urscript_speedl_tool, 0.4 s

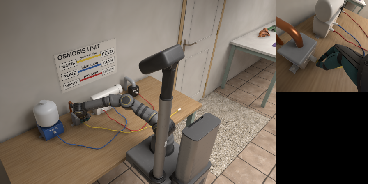R -373 1026 1129, -46 88 10, 71 30 64, 0, tips 13 32 104, 14 45 106, 6 37 55. Base. Camera 1074, 1 56 83, 100 -2 0

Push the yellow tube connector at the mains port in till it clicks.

speedl(in_tool([-0.002, -0.001, 0.001, 0.00, 0.00, 0.00]), a=5)
rq_move(222)
set_thumb([-0.004, -0.039, 0.008])
set_index([-0.007, 0.041, 0.007])
set_middle([0.000, 0.002, 0.007])
set_base([0.001, 0.000, 0.000])
